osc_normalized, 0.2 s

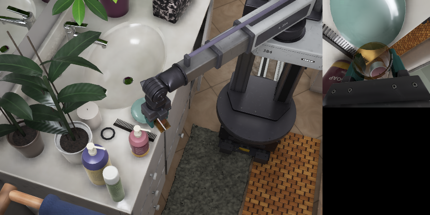R 565 -371 46, 0 0 -100, -82 57 0, 53. Base. Camera 1242 -103 1257, -51 -19 -84, -31 95 -2

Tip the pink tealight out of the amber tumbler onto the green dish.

[-0.007, -0.003, 0.015, 0.194, -0.139, 0.000, -0.02, 0.000, 0.000, 0.000]
